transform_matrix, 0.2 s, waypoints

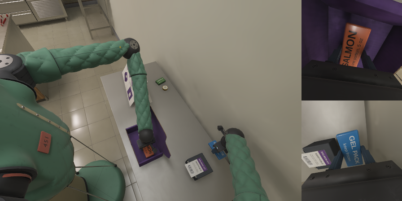R 900 -257 923, 0 0 -100, 100 -1 0, 54. L 519 -28 824, 0 0 -100, -100 0 0, 57. Base. Camera 392 -329 1814, 26 53 -81, 91 -42 2
right matrix: 0.009 1.000 0.003 0.900 1.000 -0.009 0.003 -0.257 0.003 0.003 -1.000 0.923; gripper: 0.054
left matrix: 0.001 -1.000 0.001 0.519 -1.000 -0.001 0.002 -0.028 -0.002 -0.001 -1.000 0.824; gripper: 0.057
base: 0.000 0.000 0.000

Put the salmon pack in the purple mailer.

right matrix: 0.009 1.000 0.002 0.900 1.000 -0.009 0.002 -0.257 0.002 0.002 -1.000 0.923; gripper: 0.045
left matrix: 0.000 -1.000 0.001 0.520 -1.000 0.000 0.002 -0.028 -0.002 -0.001 -1.000 0.824; gripper: 0.047
